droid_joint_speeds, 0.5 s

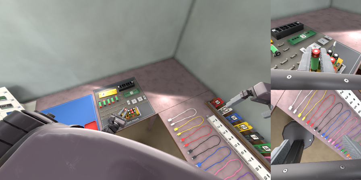R joints -19 130 25 116 -73 33 137, 417 -325 1256, 0 0 -100, 0 -100 0, 110. L joints -6 47 -76 97 66 -6 39, 378 202 921, 96 -9 -27, -10 -100 -1, 17. Torso joints 907. Base. Head 20 54. Camera 121 24 1608, 54 20 -81, 34 -94 0

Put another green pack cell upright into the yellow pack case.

[0.01, 0.00, 0.00, 0.00, 0.00, 0.00, 0.00, 0.00, 0.00, -0.05, 0.01, -0.07, 0.00, 0.02, 0.03, 0.91, 0.000, 0.000, 0.000, 0.000, 0.00, 0.00]
